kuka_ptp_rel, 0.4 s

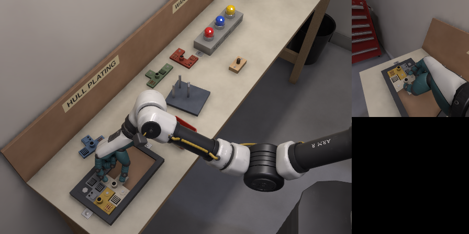R joints 37 -1 85 27 -85 4, 610 -115 52, -9 44 -90, 98 19 0, 16, tips 15 25 125, 15 68 126, 7 44 67, -10 42 60, -22 41 54. Torso joints 359. Base. Camera 368 270 945, 11 -56 -82, -98 -18 0

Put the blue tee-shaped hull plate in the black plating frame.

PTP_REL {A1 0.09, A2 0.07, A3 0.14, A4 0.06, A5 -0.21, A6 0.10}
GRIP(15.0)
SET_thumb({thumb_x -0.2, thumb_y 1.0, thumb_z 0.0})
SET_middle({middle_x -0.9, middle_y -0.3, middle_z 0.6})
SET_ring({ring_x 0.1, ring_y 0.3, ring_z 1.5})
SET_little({little_x 0.8, little_y -1.9, little_z 2.5})
